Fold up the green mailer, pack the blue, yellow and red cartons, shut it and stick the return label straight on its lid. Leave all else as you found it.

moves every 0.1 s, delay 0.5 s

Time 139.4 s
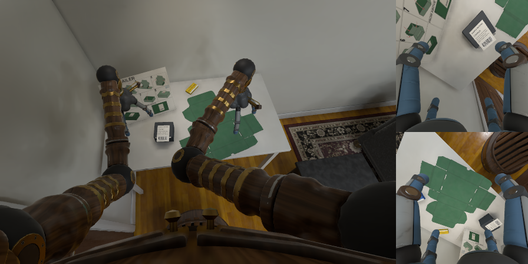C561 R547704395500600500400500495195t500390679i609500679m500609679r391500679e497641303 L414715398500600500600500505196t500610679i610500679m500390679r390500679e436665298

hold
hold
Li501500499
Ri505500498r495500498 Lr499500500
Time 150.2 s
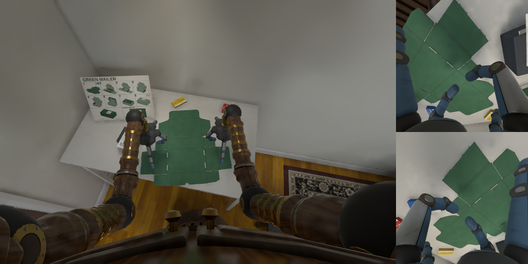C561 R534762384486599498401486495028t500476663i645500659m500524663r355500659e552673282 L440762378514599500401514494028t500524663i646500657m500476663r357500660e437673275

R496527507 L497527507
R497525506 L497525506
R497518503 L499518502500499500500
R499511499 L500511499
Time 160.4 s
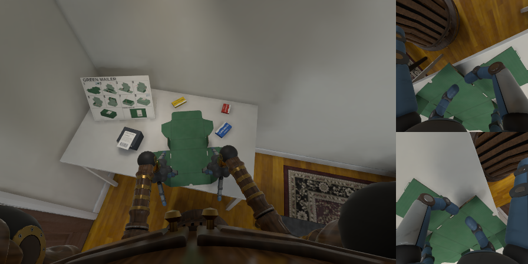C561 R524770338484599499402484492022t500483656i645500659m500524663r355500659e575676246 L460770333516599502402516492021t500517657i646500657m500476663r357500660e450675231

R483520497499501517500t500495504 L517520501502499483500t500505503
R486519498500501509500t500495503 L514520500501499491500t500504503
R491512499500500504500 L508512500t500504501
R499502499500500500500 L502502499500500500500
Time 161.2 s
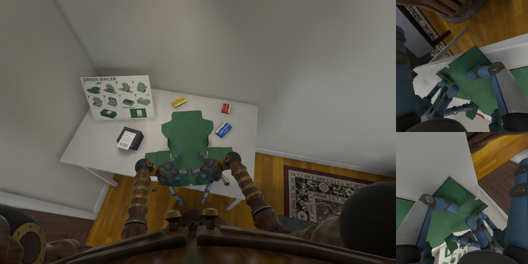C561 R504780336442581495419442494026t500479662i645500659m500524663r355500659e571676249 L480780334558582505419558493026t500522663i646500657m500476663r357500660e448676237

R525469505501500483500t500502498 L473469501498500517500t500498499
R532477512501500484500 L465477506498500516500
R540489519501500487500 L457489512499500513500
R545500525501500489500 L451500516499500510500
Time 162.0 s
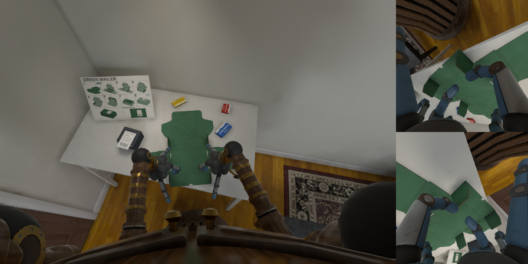C561 R525762341473596498404473492029t500476663i645500659m500524663r355500659e575676245 L459762336526597503404526492028t500524663i646500657m500476663r357500660e449675232

R535523535 L460522529500500503500
R532521533501500497500 L463521527500500503500
R520512520 L477512516
R507503506
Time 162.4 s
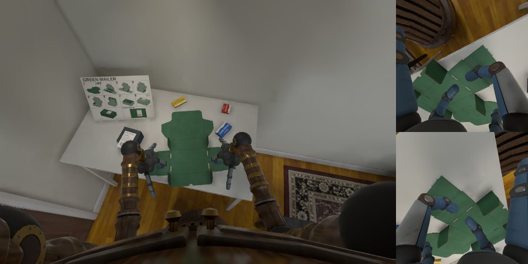C561 R542767352482598498402482492029t500476663i645500659m500524663r355500659e571676251 L440766344517598501402517492028t500524663i646500657m500476663r357500660e446676240

hold
hold
hold
hold
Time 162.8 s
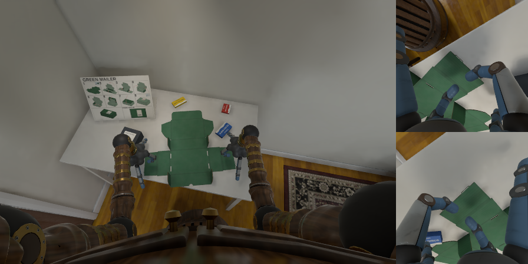C561 R557776366485599498401485492029t500476663i645500659m500524663r355500659e562676267 L423776355515599500401515492028t500524663i646500657m500476663r357500660e439676258

R499501503 L500501502
R499501503 L500501503
R500500501
hold
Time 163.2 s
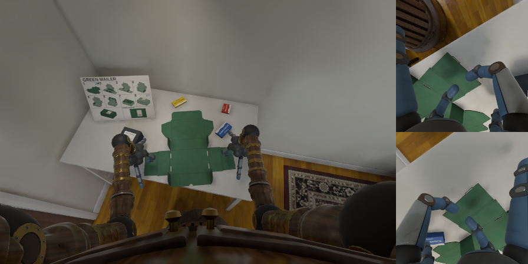C561 R557776367486599499401486492029t500476663i645500659m500524663r355500659e562676268 L423776356514599501401514492028t500524663i646500657m500476663r357500660e439676259

hold
hold
R502512498 L500512498
R503524497 L501524498
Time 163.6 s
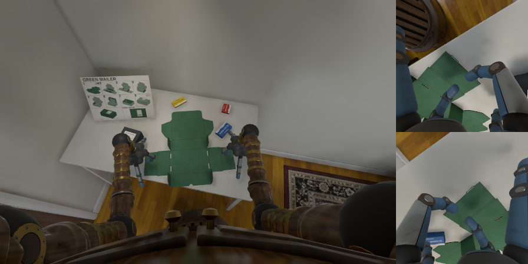C561 R557777367486599499401486492029t500476663i645500659m500524663r355500659e561676268 L423776356514599501401514492028t500524663i646500657m500476663r357500660e439676259

R501525497 L502524499
R499517499500501500500 L502517500
R496508498 L505509499
R494502497 L508502498
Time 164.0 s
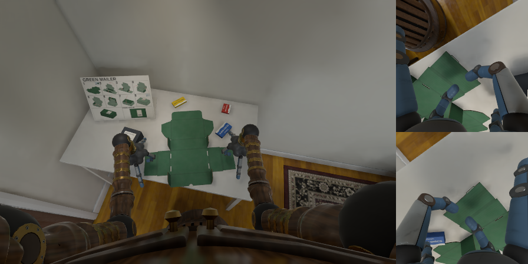C561 R557779368486599499401486492029t500476663i645500659m500524663r355500659e561676269 L423778356514599501401514492028t500524663i646500657m500476663r357500660e439676260

R492501497 L509500498t500501500
R492500497 L508499499
R493497498t500501501 L507496500
R494493498 L505492499t500497499
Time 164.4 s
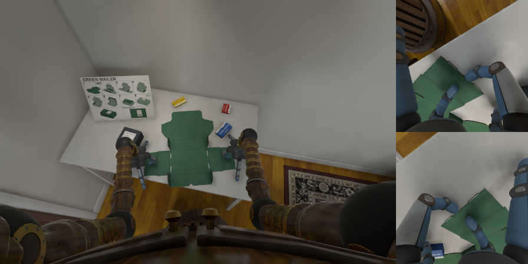C561 R557787367486599499401486493028t500477662i645500659m500524663r355500659e560676271 L424786356514599501401514492027t500523663i646500657m500476663r357500660e438676262

R495490498t500505499 L505489499t500494497
R494487498t500507497 L506486499t500492496
R492484498t500508496 L508484500t500491495
R489482499t500510494 L511483500t500490494
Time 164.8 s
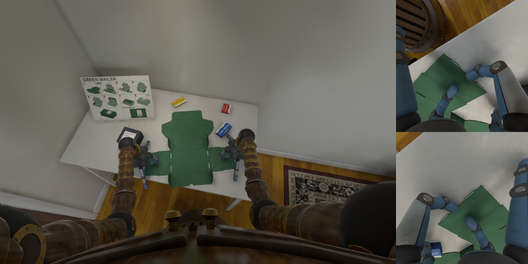C561 R554786367487599499401487493032t500472664i645500659m500524663r355500659e560676271 L427786357513599501401513492033t500529665i646500657m500476663r357500660e439676262

R486482498t500512493 L515484500t500489494
R482483498t500513492 L519485500500501499500t500488493
R478485498t500514491 L522486500t500487493
R476488498t500515491 L523489500t500487494
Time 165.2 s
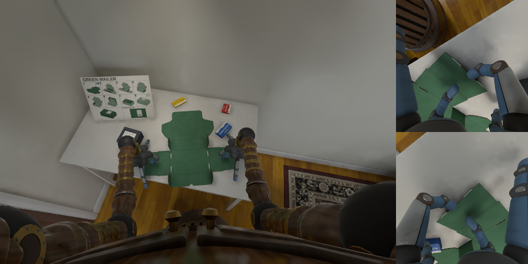C561 R553781366487599499401487493035t500470668i645500659m500524663r355500659e561676268 L428780356513599501401513492034t500530666i646500657m500476663r357500660e440676259

R482496498t500512494 L516496500
R493500499t500504500 L505499499t500498501
R506495500t500499503 L493495498t500502504
R514487500t500496505 L486487497t500504505
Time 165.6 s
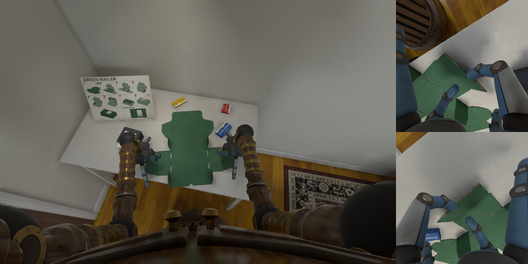C561 R549773367488599500401488493030t500474662i645500659m500524663r355500659e562676266 L433772358512599501401512492027t500523660i646500657m500476663r357500660e441677257

R508474498t500493505 L493474498t500507504
R497466498t500493504 L504466499t500506503
R494477498t500494503 L506476499t500505501
R497492498 L503492499
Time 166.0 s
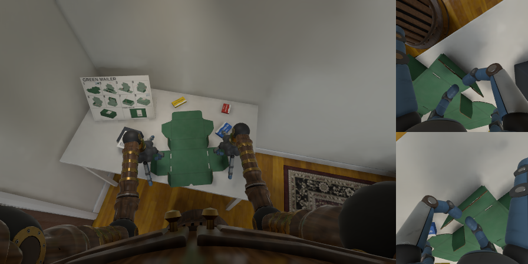C561 R546770366487599499401487493019t500485657i645500659m500524663r355500659e562676265 L435770357513599501401513493020t500516659i646500657m500476663r357500660e441677256

Lt500501500
hold
hold
hold
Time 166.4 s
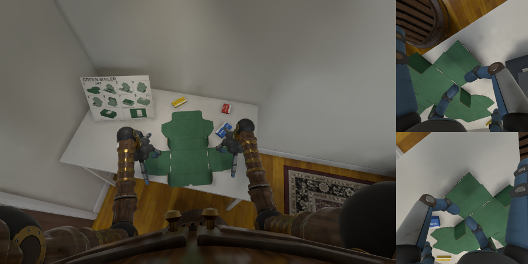C561 R547760366486599500401486493027t500478662i645500659m500524663r355500659e563677263 L434759357514599501401514492027t500523663i646500657m500476663r357500660e442677254

hold
R500499497 L500498497
hold
hold
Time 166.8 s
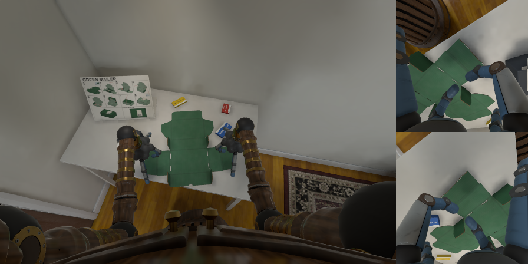C561 R547760366486599499401486493028t500476663i645500659m500524663r355500659e563677263 L435759357514599501401514492028t500524663i646500657m500476663r357500660e442677254

L500500500
hold
Rt500476508i507500493m500501505r493500493
Ri493500506m500519509r507500506
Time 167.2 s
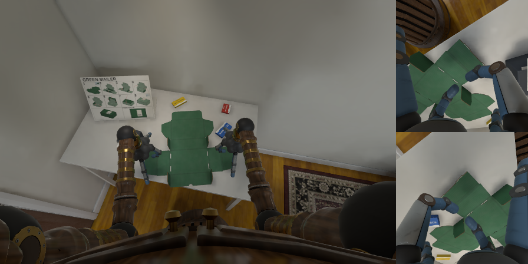C561 R546760365486599499401486493028t500476663i645500659m500524663r355500659e564677263 L435759356514599501401514493028t500524663i646500657m500476663r357500660e442677253

Rt500476506i486500511m500520508r514500511
Rt500487502i480500515m500520508r520500515
Ri479500514m500521506r521500514
Rt500496501i478500512m500521505r522500512
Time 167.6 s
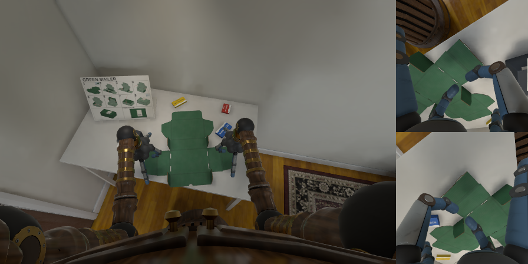C561 R546760365486599499401486493033t500472665i645500658m500525664r355500658e564677263 L435759356514599501401514492028t500524663i646500657m500476663r357500660e442677253

Rt500493504i481500509m500519504r518500509
Rt500487507i487500506r513500506
Ri489500504r511500504
Rt500493503i491500503r508500502
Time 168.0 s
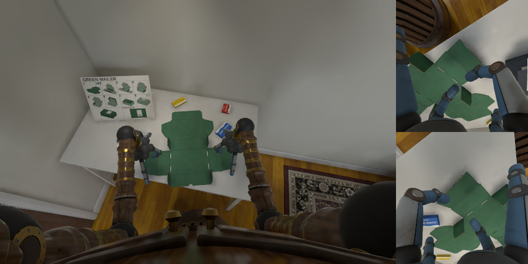C561 R546760365486599499401486493081t500447672i628500672m500548675r372500672e564677263 L435759357514599501401514493028t500524663i646500657m500476663r357500660e442677254

Rm500501500r506500501
Ri494500501r506500501
Ri495500500r508500501
R488499499500505499500i495500500r508500501 L498500499500500499500
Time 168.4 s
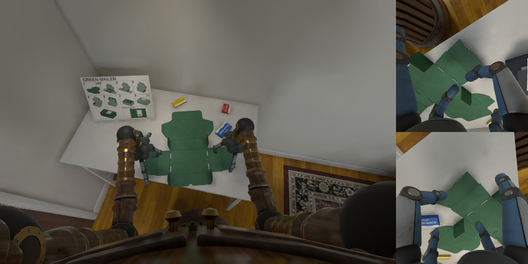C561 R546760365486599499401486493112t500435678i608500681m500566679r392500681e564677263 L435759356514599501401514493028t500524663i646500657m500476663r357500660e442677254

R463499499499515497500i494500500r508500501 L494502499500500498500
R443499499499524496500i492500500r508500500 L490504498501500497500
R436499498499527495500i492500500r507500500 L488504498501500496500
R436499498498526495500i492500500r507500500 L489504499500500496500
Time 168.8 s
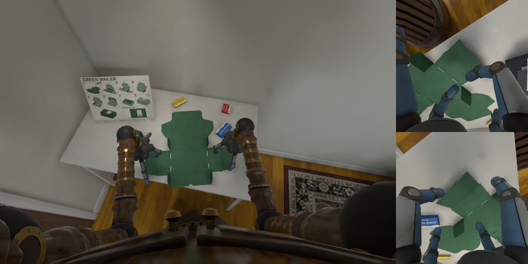C561 R546760365486599499401486493114t500433679i599500683m500567679r401500683e564677263 L435759357514599501401514493028t500524663i646500657m500476663r357500660e442677254

R437499499498526496500i492500499r507500499 L489504499500500497500
R439502499499526496500i492500499r507500499 L490506499501500496500
R444507498499524497500i492500499r507500499e467493520 L490509498501500495500
R458517498499518498500i492500499r507500498e470493517 L492515498500500495500
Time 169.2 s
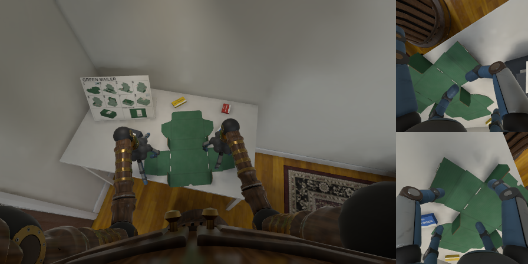C561 R525760365492600501403492524115t500433679i590500683m500567679r411500684e560676265 L431761356518598501402518493028t500524663i646500657m500476663r357500660e441677254

R476532498500510499500i492500498r507500498 L494523499500500494500
R494541499i493500498r507500498 L496528499501500492500
R502543499500500501500i493500498r508500498 L497528498501500492500
R503537499i495500498r506500498 L499525499501500494500
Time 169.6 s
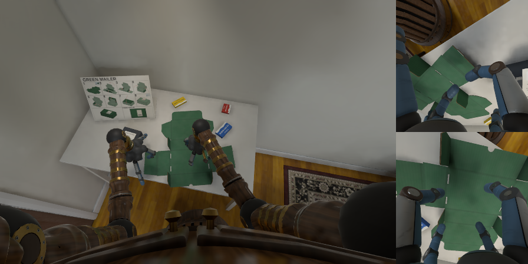C561 R500761365499600500419499558115t500432679i580500682m500567679r420500683e549674273 L427764356525597502403525493028t500524663i646500657m500476663r357500660e440676256

R503527500 L502520499501500495500
R502516499 L507512500501500496500
R504515497i496504501m499503501r502504501 L516505500
R504515497i493506502m499505501r503506502 L523500502500500498500
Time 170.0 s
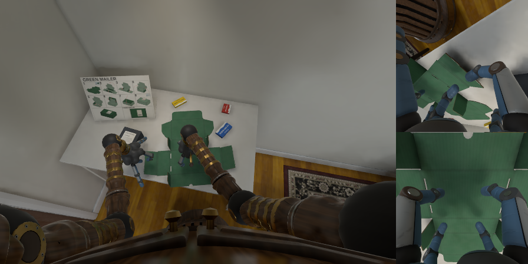C561 R493778365501600500424501565115t500432679i571500680m500567679r429500680e541672279 L425775356536593502407536493028t500524663i646500657m500476663r357500660e437676263

Rt500501501i491508502m499507502r504508502 L526496503500499496500
Ri489509503m500508502r506510503 L526493503501499495500
R504516498i488510503m500509502r507512503 L526489502501500495500
Rt500498501i487511502r508512502 L525486501500500494500
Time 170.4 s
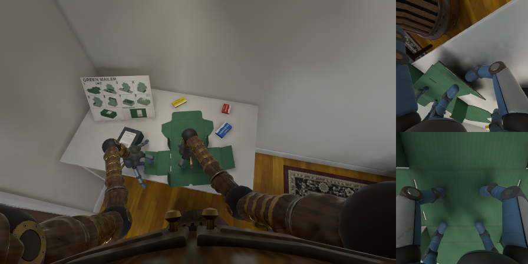C561 R493783367500600500424499565113t500433678i570498678m500565678r431498678e540671283 L428782357541591503409541494028t500524663i646500657m500476663r357500660e436675268

L524482502500500493500
Rt500499499i498500498m500495498r502500499 L524480502500501494500
Ri498500497m501492497r503500498 L525478503501501495500t500498499
Ri498500497m501491497r504500497 L527479503500500498500t500497499r494500495
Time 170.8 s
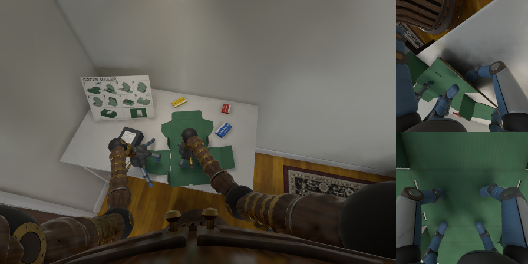C561 R493782367499600500424499565116t500434679i569499680m500569680r431499679e539671283 L439779358547588504412547493029t500524663i646500657m500476663r357500660e437676266

Rt500502500i495503498m502489498r506503499 L531483503500500503500r495500496
Rt500505501i493507501m502488500r507506501 L521489501500500504500r497500497
Rt500509502i493509503m502488503r506508503 L494498499500500501500t500499501r501500500
L471503498
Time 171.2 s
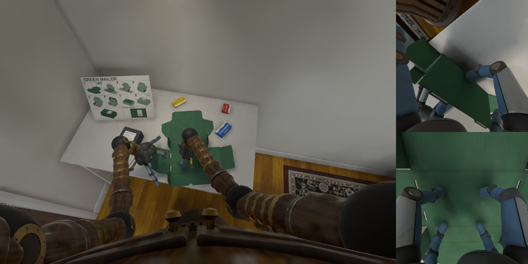C561 R493782367500600500424500565119t500431679i569498678m500569678r431498678e539671283 L450770359554584504416554494029t500525662i646500657m500476663r357500660e439676262

Rt500506500i503499503m499501503r497501502 L461501497500500500500r497500497
Rt500507499i504496503m497504503r495500502 L462494497499500504500r497500497
Rt500508497i506494502m497507502r493499502 L466484498499500509500t500501500r497500497
Ri508494502m496511502r492500502 L473471498499500514500r497500497
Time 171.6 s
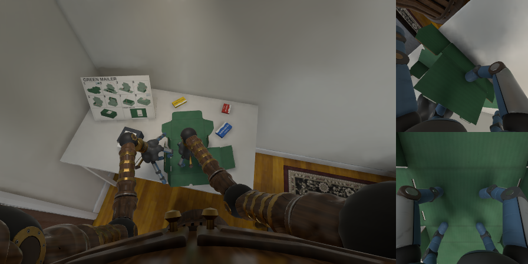C561 R492782367501600500425500566117t500429679i566501677m501566677r434499678e538671284 L455766359550586504414550494028t500524663i646500657m500476663r355500659e440677259

Rt500501499i510494502m496516501r490502502 L483459498498500517500r497500497
Rt500496501i511495502m496519499r489505502 L491461499498500515500r497500497
L497479499499500508500
Rt500495501i502501500m503493498r498503500 Lr497500497
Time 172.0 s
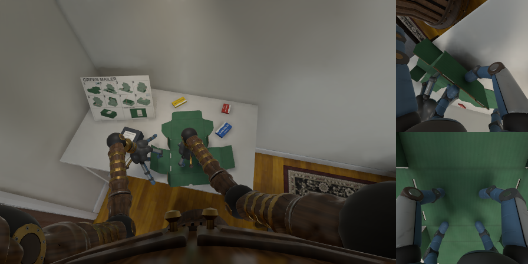C561 R492782367499600501425499566107t500436679i565500679m500562679r434498679e540671283 L439763358546589504411546494027t500523663i646500657m500476663r359500662e439676260

Ri504502500m504488500r496505501 Lr497500497
Rt500497501i505502501r494506501 Lr497500497
Rt500495502i506503502m503488501r493507502 L501499500
Rt500493502i507504503m504482500r492509502 Lr495500496
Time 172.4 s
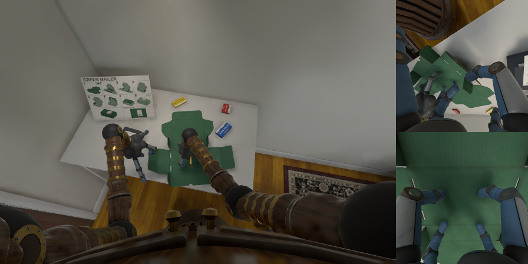C561 R492782368499600501425498566124t500436678i566499679m496579679r435498679e539671283 L432750358528596503404528493028t500524663i646500657m500476663r361500663e440677256

Rt500491503m506481500r492509502 L502499501r494500495
L502500501
Rt500497500i502501500m498504500r501498500 Lr495500496
Rt500496498i503501500m495513500r502495500 Lr495500496
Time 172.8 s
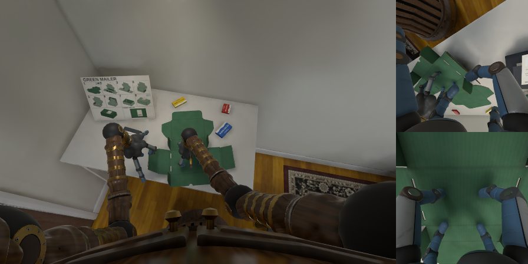C561 R492782367500600501425499566119t500435678i566499678m498574679r434499678e539671283 L433750357528596502404528493028t500524663i646500657m500476663r363500665e441677256

Rt500496497i505502500m493520500r504493500 Lr495500496
Ri506502502m492523501r506491501 Lt500499505i499500500m500510501r493500493
Rm493522500r508490502 Li492500506m500504503r499500499
Rt500501501i503502503m497515500r509489503 Li479500515m500502504r518500514
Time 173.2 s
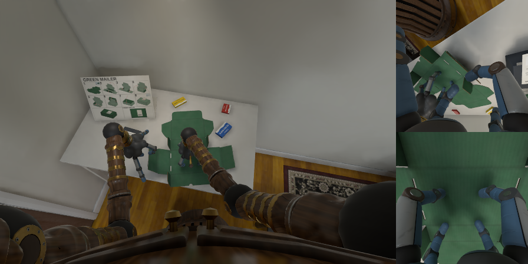C561 R492782367500600500425500566106t500434680i566499679m503560678r431503679e539671284 L433750358528596502404528493028t500524663i646500657m500476663r360500663e441677256

Lt500500503i479500514m500496506
Rt500502502i500501502m506483501r501500501 Li478500513m500495506r521500515
Ri499503503r500501500 Li477500511m500495506r522500513
Ri498504504r500501499 Li477500509m500494505r523500512
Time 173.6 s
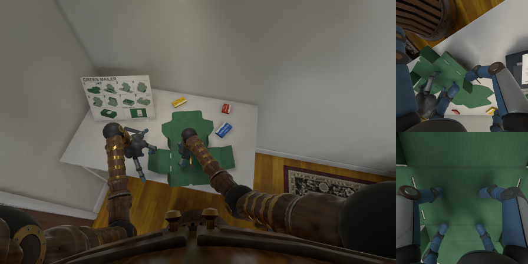C561 R492782367499600501424498565129t500430677i567500677m495579679r432501678e539671283 L433750358528596502404528493022t500523667i643500659m500481665r353500657e441677256

Ri497503504m504486499 Lt500500501i476500508m500494505r523500510
Rt500501500i499503503m505481498r502499500 Li476500506m500494505r524500509
Rt500500501i500503503m505480498r504498501 Lt500502502i476500505m500495504r524500507
Rt500499500i502499499m499504500r503498502 Lt500504504i476500503r525500505
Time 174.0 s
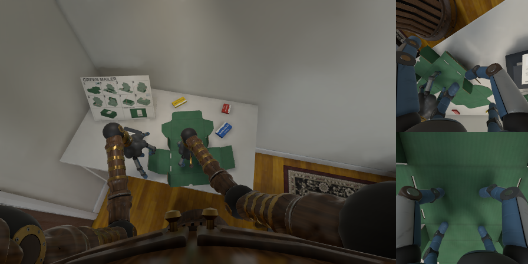C561 R492782367500600501423499564124t500432679i567500678m498576679r432500679e539671283 L433750358528596502404528493028t500523670i617500676m500476672r377500675e441677256

Ri504499499m497510501r504496503 Lt500505505i476500501r525500504
Rt500498500i505498498r506494504 Lt500506505i476500500r524500502
Ri506499500m497512501r509493504 Lt500505504i476500498r520500500
Rt500498501i506499502m497515502r510492504 Li476500497r514500499
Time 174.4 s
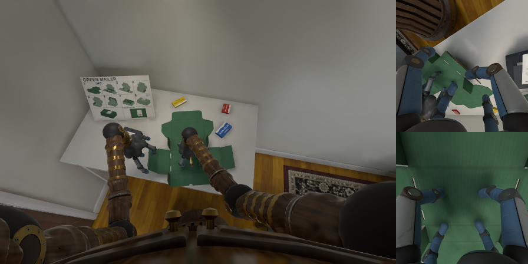C561 R492782367499600499424500565104t500433679i566501679m503557678r431502677e539671284 L433750358528596502404528493035t500523671i588500685m500469678r406500687e441677256

Ri504500503m496515502r510491502 Li477500495r511500499
Li481500495r510500498
Li488500496r509500498
Lr507500498
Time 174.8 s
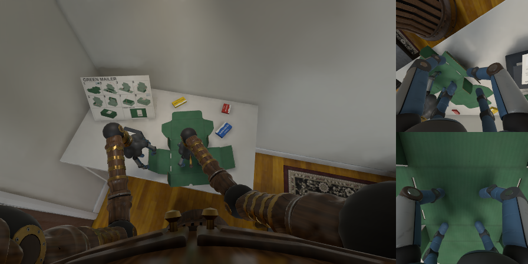C561 R492782368501600502424500565112t500432679i567499677m501564678r432501679e539671283 L433750358528596502404528493043t500530678i559500685m500468679r435500691e441677256

Rt500503499i499503502m505484498r499501497 Lr507500497
Rt500504499i498504503m506482499r494501496 Lr507500497
Rt500505499i497505504m506482499r492501496 Lr507500497
Rt500505499i496505504r495500497 Lr507500496
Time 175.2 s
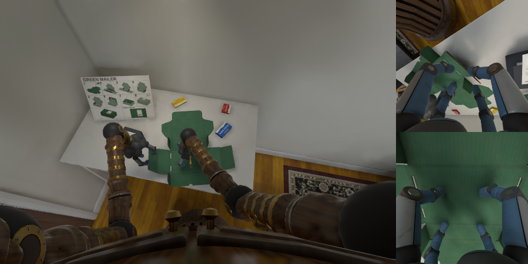C561 R492782368501600502424499565127t500431679i568499678m497577680r433500681e539671283 L433750358528596502404528493044t500532679i535500680m500468679r449500689e441677256

Rt500504500i498504503r498499499 Lr507500496
Rt500502501i500504503r504498502 Lr507500496e496500500
Lr506500496
Rt500496502i503498498r509498504
